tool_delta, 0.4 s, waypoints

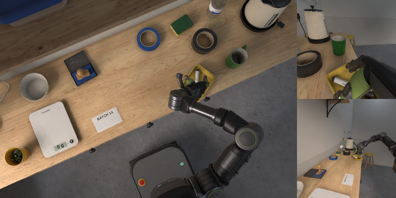R 228 1278 242, -2 79 61, 99 9 -8, 69, tips 16 7 114, 25 91 112, 7 92 115, -12 46 63, -26 44 58. Camera 1344, 1 99 11, 100 -1 0

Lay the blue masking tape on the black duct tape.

R545447538519512476473t500513499i500486502m500486500r500500500l500500500
